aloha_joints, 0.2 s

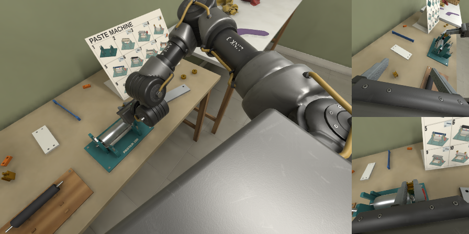R joints 94 20 -117 128 -64 -70 -4, 542 -108 920, 81 23 -54, 28 -96 1, 17. L joints 42 74 -36 111 -50 13 -110, 529 348 990, 47 -67 -57, -82 -57 0, 110. Torso joints 708. Base. Camera 109 -43 1394, 47 -35 -81, -59 -80 0
[0.730, 1.283, -0.624, 1.941, -0.876, 0.228, -1.927, 1.00, 1.642, 0.349, -2.050, 2.236, -1.113, -1.217, -0.068, 0.15, 0.708, 0.000, 0.000, 0.000]

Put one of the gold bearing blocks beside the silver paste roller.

[0.730, 1.283, -0.624, 1.941, -0.875, 0.229, -1.928, 1.00, 1.624, 0.361, -2.050, 2.231, -1.073, -1.231, -0.119, 0.00, 0.708, 0.000, 0.000, 0.000]
